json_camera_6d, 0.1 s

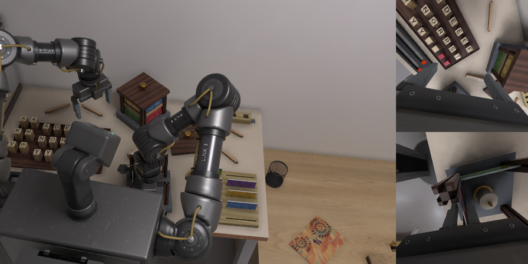R -163 214 1391, -9 65 76, -9 -76 64, 20. L -359 -86 1439, -9 65 75, 73 -47 49, 110. Base. Camera 1266, 10 -65 -76
{"right": {"position": [-0.163, 0.214, 1.391], "rotation": [-0.992, 0.006, -0.124, -0.085, -0.761, 0.644], "gripper": 0.020}, "left": {"position": [-0.359, -0.086, 1.439], "rotation": [-0.673, -0.599, 0.435, 0.734, -0.467, 0.493], "gripper": 0.110}, "base": [0.000, 0.000, 0.000]}

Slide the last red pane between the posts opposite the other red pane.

{"right": {"position": [-0.160, 0.199, 1.372], "rotation": [-0.992, 0.006, -0.124, -0.085, -0.761, 0.643], "gripper": 0.020}, "left": {"position": [-0.359, -0.086, 1.439], "rotation": [-0.673, -0.599, 0.434, 0.734, -0.467, 0.493], "gripper": 0.110}, "base": [0.000, 0.000, 0.000]}
